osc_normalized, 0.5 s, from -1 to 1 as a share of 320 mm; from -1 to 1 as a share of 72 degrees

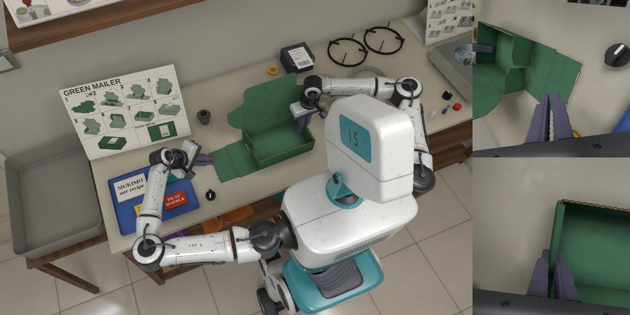R 481 -124 35, 0 0 -100, -3 100 0, 9. L 452 272 80, 16 -64 -75, -44 64 -63, 6. Base. Camera -202 395 1280, 46 -16 -87, -36 -93 -2

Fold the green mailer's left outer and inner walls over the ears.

[0.000, 0.000, 0.003, 0.000, 0.000, 0.000, 0.90, 0.010, 0.068, -0.093, 0.017, -0.118, -0.099, 0.84, 0.000, 0.000, 0.000]
